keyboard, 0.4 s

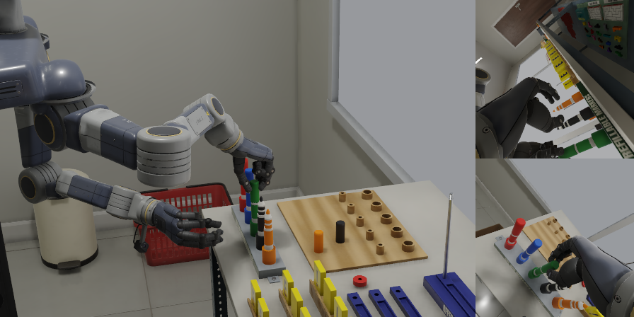R 8 764 1563, 4 100 1, 85 -4 52, 12, tips 16 32 124, 24 60 125, 7 60 125, -10 42 56, -22 42 51. L -80 830 1478, 100 5 8, -8 0 100, 33, tips 15 -23 124, 24 -70 125, 6 -71 125, -10 -40 66, -21 -39 59. Base. Camera 905, -2 41 91, 100 4 0

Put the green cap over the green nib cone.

R> r2 e1 z4 thumb -1 -15 4 index 1 9 2 middle 1 10 3 L> x1
